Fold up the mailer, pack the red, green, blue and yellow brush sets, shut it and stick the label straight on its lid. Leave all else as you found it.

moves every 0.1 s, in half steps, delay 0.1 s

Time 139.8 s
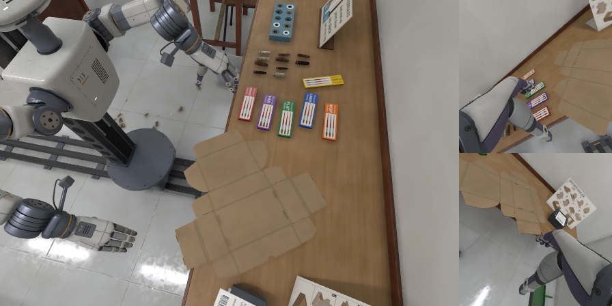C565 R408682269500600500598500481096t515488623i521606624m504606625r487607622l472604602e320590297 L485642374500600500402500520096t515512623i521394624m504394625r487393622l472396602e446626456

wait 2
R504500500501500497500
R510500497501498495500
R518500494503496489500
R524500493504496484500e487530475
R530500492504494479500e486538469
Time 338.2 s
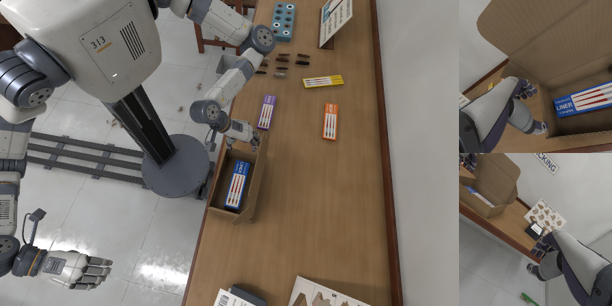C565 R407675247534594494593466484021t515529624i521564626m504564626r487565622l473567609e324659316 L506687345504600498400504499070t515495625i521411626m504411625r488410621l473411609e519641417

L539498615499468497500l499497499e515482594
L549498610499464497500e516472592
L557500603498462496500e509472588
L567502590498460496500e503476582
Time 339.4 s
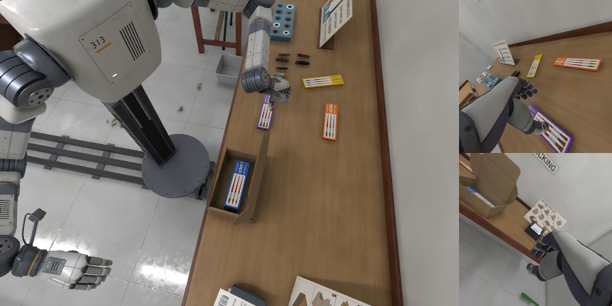C565 R407675247534594494593466484021t515529624i521564626m504564626r487565622l473567609e324659316 L545689396513599499430508429070t515496625i521411626m504411625r488410621l473410609e520630458

L582506569498460496500
L582506569498458496500
L583504567498458496500
L581506566497458493500
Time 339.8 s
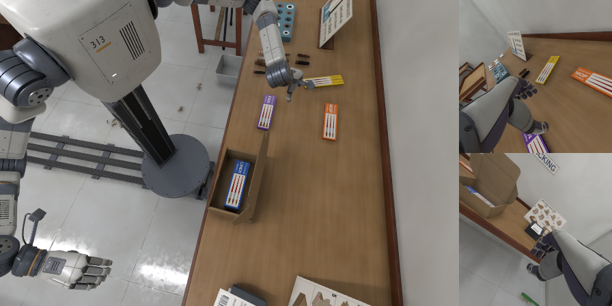C565 R407675247534594494593466484021t515529624i521564626m504564626r487565622l473567609e324658316 L561690409516599501453509412070t515496625i521411626m504411625r488410621l473410609e519628463

L581506566497460493500e504490501
L582506569497458493500
L584504568498458496500
L581506566498458496500
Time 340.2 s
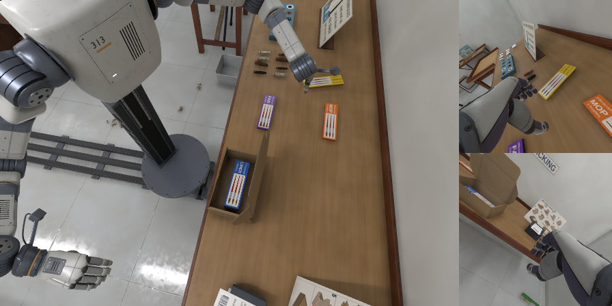C565 R407675247534594494593466484021t515529624i521564626m504564626r487565622l473567609e324659316 L577691422518598504479508402070t515496625i521411626m504411625r488410621l473410609e520627463

L583506567496460495500
L581516566497464493500
L578528564499470494500
L569548555499480497500
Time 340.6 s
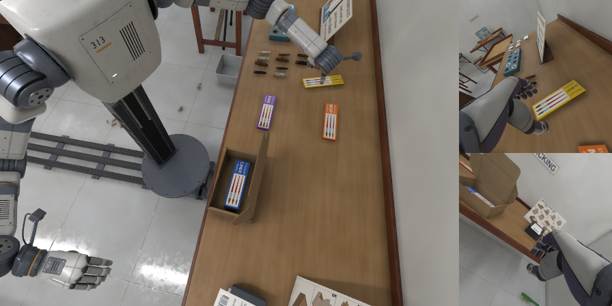C565 R407675247533594494593466484021t515529624i521564626m504564626r487565622l473567609e324659316 L593693435519598507505506400070t515496625i521411626m504411625r488410621l473410609e522628458

L556558547
L534544528
hold
hold
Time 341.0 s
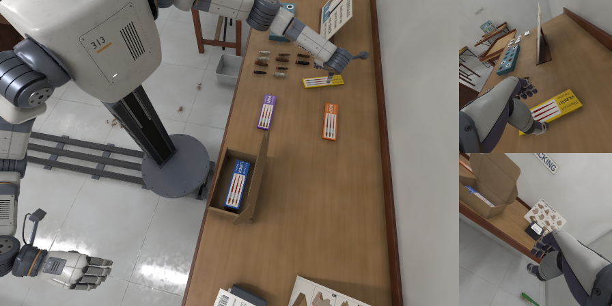C565 R408675247533594494593466484021t515529624i521564626m504564626r487565622l473567609e324659316 L602702443519598507512505401070t515496625i521411626m504411625r488410621l473410609e523631446

hold
hold
L500534500
L500566500
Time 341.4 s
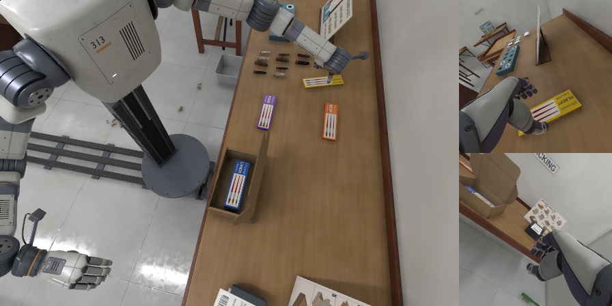C565 R407675247533594494593466484021t515529624i521564626m504564626r487565622l473567609e324659316 L602702443520598508512505401070t515496625i521411626m504411625r488410621l473410609e523631446

L498574499
L498552499
L500526500
hold
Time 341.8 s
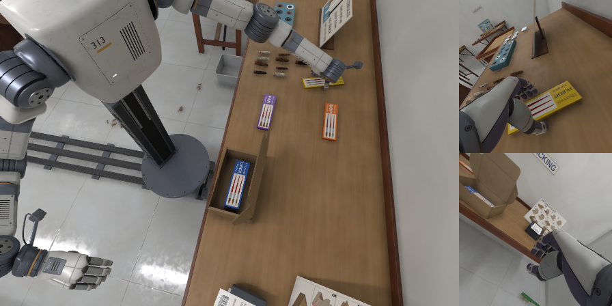C565 R408675247533594494593466484021t515529624i521564626m504564626r487565622l473567609e324659316 L602714443520598508511505401070t515496625i521411626m504411625r488410621l473410609e522636437

hold
Lr500502500l500501500
Lt500496500i500502500m500501500
Lt500491500i500505500m500503500
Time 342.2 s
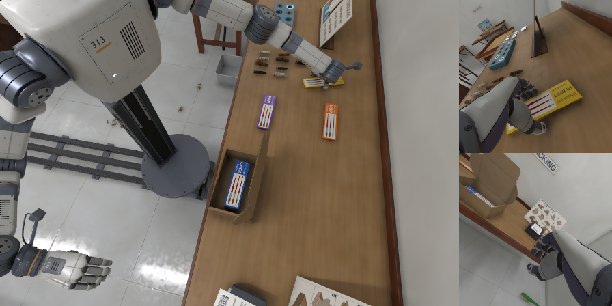C565 R407675247533594494593466484021t515529624i521564626m504564626r487565622l473567609e324659316 L602714443520598508511505401070t515496625i521411626m504411625r488411621l473412610e522636436

Lt501485500i500508500m500505500
Lt500490500m500505500r500503500l499499499
Lt500491499i500507500m500505500l499499499
Lt500503500i499500500m501500500r500506500l499500499
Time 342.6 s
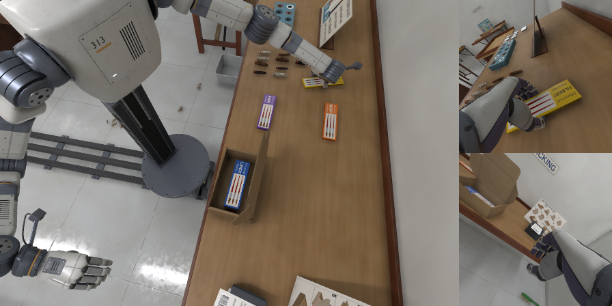C565 R407675247533594494593466484021t515529624i521564626m504564626r487565622l473567609e324659316 L602714443520598508511505401053t515484625i521417626m504416625r488414621l474416610e522636436

Lt500498500i500502500m500501500r500507500l499503499
Lt501493499i500503500
Lt501488498i500506499m500503499r500502500l499502498
Lt500487498i500507499r500502500
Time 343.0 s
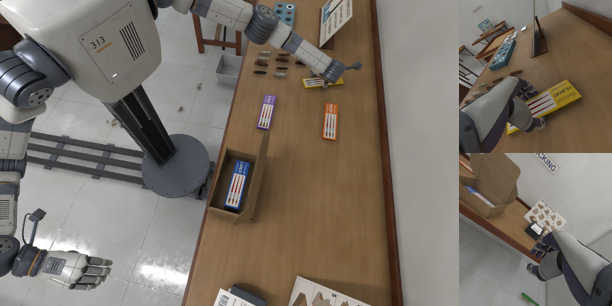C565 R407675247533594494593466484021t515529624i521564626m504564626r487565622l473567609e324659316 L602714443520598508511506401052t516484625i521418626m504417625r488419621l473420610e522636436

Lt500486498i500509499m500504500l500502500
L498494499500498500500m500504500l500502500
L495466497
L487434491500500500500e506470571
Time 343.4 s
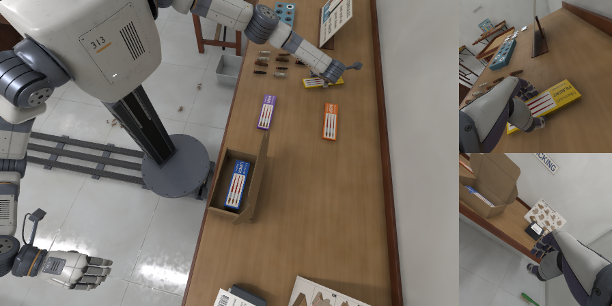C565 R407675247533594494593466484021t515529624i521564626m504564626r487565622l473567609e324659316 L602714443520598508512506401050t516483624i521419625m504418625r487419622l473422609e522636436

L472412481500504500500e502458595
L452408471500510500500
L436424460500522500500
L426448453500534500500
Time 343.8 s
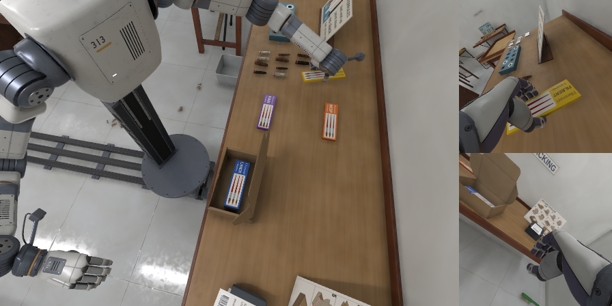C565 R407675247534594494593466484021t515529624i521564626m504564626r487565622l473567609e324659316 L596698439521598507508506400050t516483624i521419625m504418625r487419622l473422609e522630452

L423474449500540500500
L425488450499542502500
L427496451499542502500
L428496452499544502500
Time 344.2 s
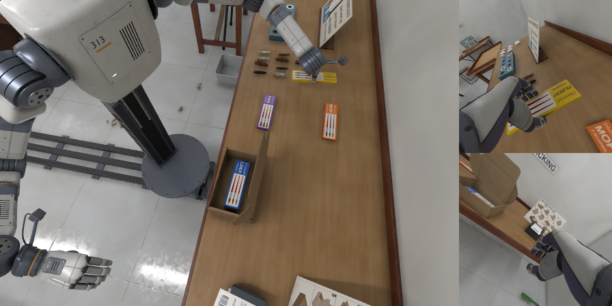C565 R407675247534594494593466484021t515529624i521564626m504564626r487565622l473567609e324659316 L581692429522598502482506402050t516483624i521419625m504418625r487419622l473422609e519626466

L427498454500544500500e489484531
L429496455500542500500
L432496455499542502500t499486498
L432496455501542503500
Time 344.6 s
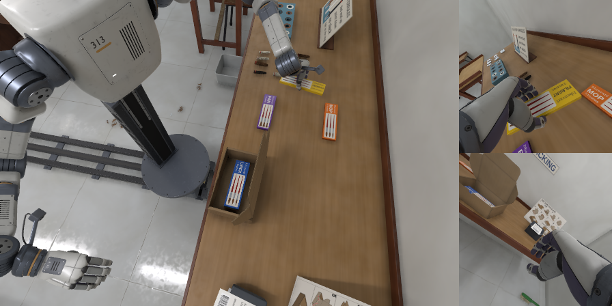C565 R407675247534594494593466484021t515529624i521564626m504564626r487565622l473567609e324658316 L568692420522597496455506411050t516483624i521419625m504418625r487419622l473422609e516624472

L432498455502542501500
L430498453500542500500
L430496453499544502500
L430496453499542502500
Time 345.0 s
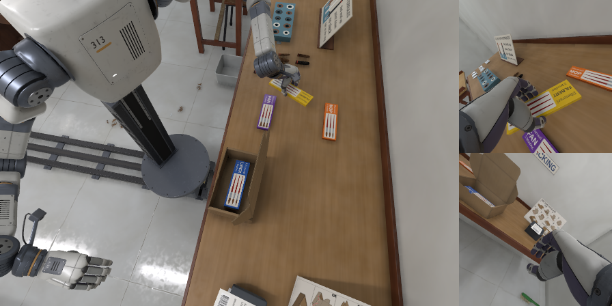C565 R407675247533594494593466484021t515529624i521564626m504564626r487565622l473567609e324658316 L554691411519598490432506427050t515483624i521419625m504418625r487418622l473422609e514623475

L430496453500542500500
L430496453500542500500e500500500
L432496455500542500500
L433496453499542502500
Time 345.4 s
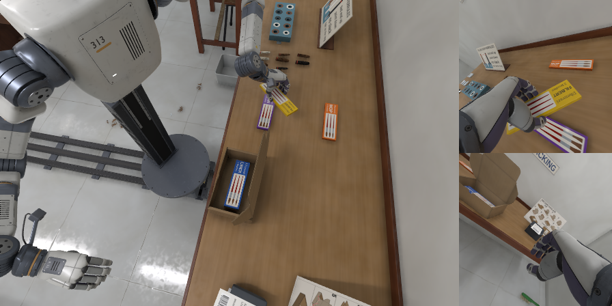C565 R407675247533594494593466484021t515529624i521564626m504564626r487565622l473567609e324658316 L541690402516598486414506449050t515483624i521419625m504418625r487418622l473422609e514624476

L432498455499542502500
L433498453499542502500
L435496450500542500500
L437496443500544500500
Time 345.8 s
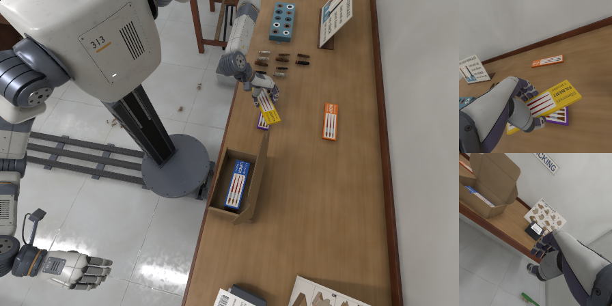C565 R407675247533594494593466484021t515529624i521564626m504564626r487565622l473567609e324658316 L528690393511598482403506475050t515483624i521419625m504418625r487418622l473422609e514625475

L444498436500542500500e512518472
L448500427499542502500e515520459
L457500416500542500500e517524449
L464500406500542500500e518528437
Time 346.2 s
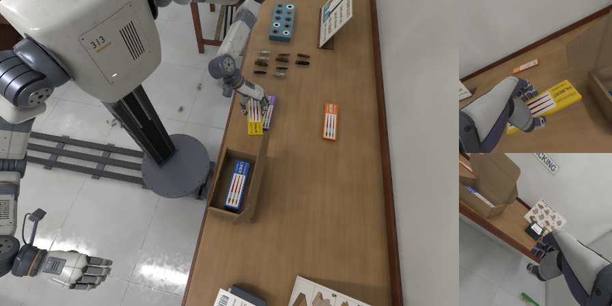C565 R407675247533594494593466484021t515529624i521564626m504564626r487565622l473567609e324659316 L516689380505598479400506503050t515483624i521419625m504418625r487418622l473422609e515629470

L469502395500534500500e520532422
L470502389499526502500e517536406
L469502384e511542390
L469502384498506499500e503542380
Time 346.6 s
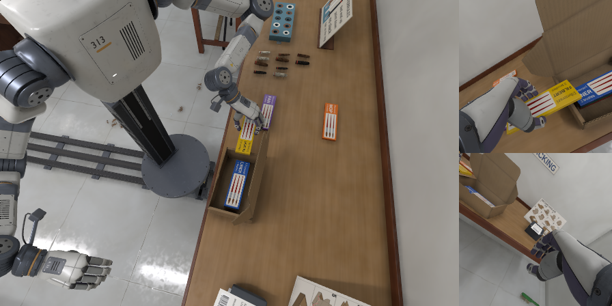C565 R407675247533594494593466484021t515529624i521564626m504564626r487565622l473567609e324658316 L510690360500598479403505524050t515483624i521419625m504418625r487418622l473422609e519636455

L469502384e497540375
L469500384e488532377
L468500382e481526377
L470502386e475518382
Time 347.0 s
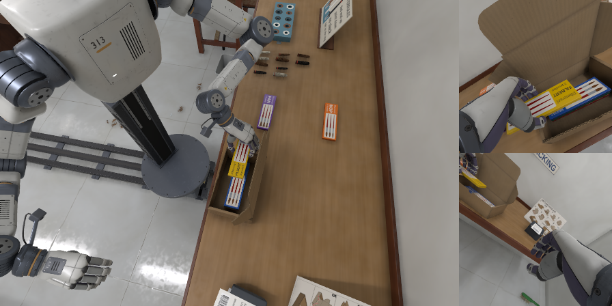C565 R407675247533594494593466484021t515529624i521564626m504564626r487565622l473567609e324659316 L504690337500598479404506526050t515483624i521419625m504418625r487418622l473422609e518643431

L477514391e472516395
L485524403e469514412
L493520438
hold
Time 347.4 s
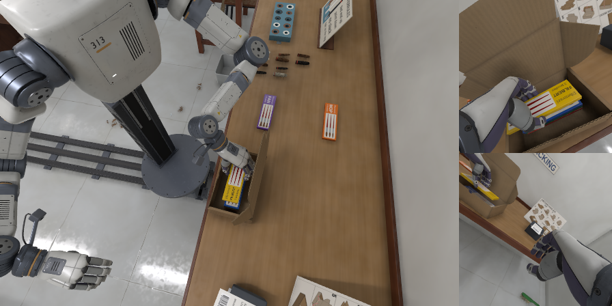C565 R407675247533594494593466484021t515529624i521564626m504564626r487565622l473567609e324659316 L500693317500598479403506526050t515483624i521419625m504418625r487418622l473422609e513646410

L501500498
hold
hold
hold
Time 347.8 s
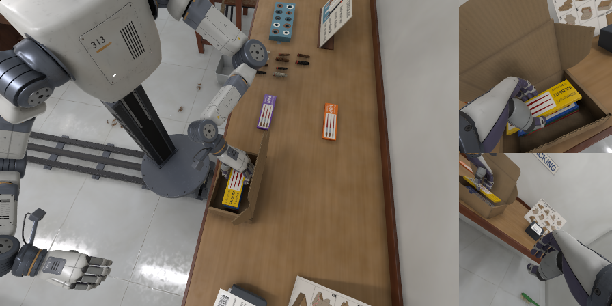C565 R407675247533594494593466484021t515529624i521564626m504564626r487565622l473567609e324659316 L500693316500598478403506526050t515483624i521419625m504418625r487418622l473422609e512647408

L504530498
L508558498t501486498i499509499r501503499
L507564500
L503544499t501490499i499506500r501502500
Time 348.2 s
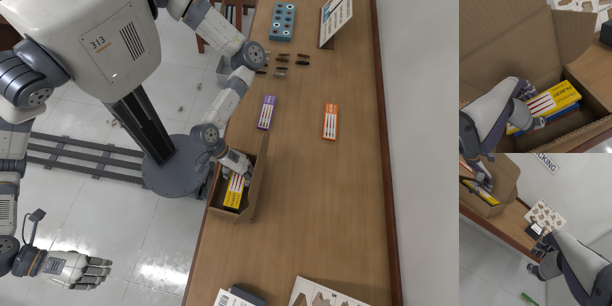C565 R407675247533594494593466484021t515529624i521564626m504564626r487565622l473567609e324659316 L501700315500598479403506525050t515483624i521419625m504418625r488419621l473422609e511649408

L500522500t500496500i500502500m500501500r500501500
Lt499501500i501499500m500499500r499498500l500499500
Lt499501500i501498500m500498500l500498500
Li500499500
